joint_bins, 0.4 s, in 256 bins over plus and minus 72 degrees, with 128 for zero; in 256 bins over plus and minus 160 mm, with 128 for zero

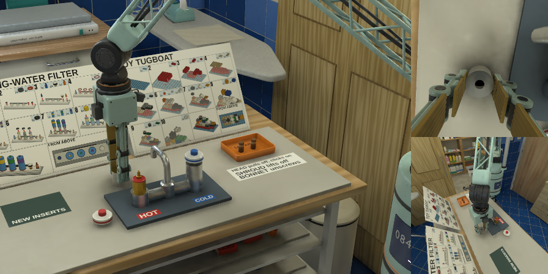R joints 43 49 91 0 40 138, 658 -584 56, 0 0 -100, 1 100 0, 44. Torso joints 151. Camera 1171 810 886, -44 -78 -44, -87 49 1

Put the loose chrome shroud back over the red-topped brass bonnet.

128 126 128 128 131 128 49 128
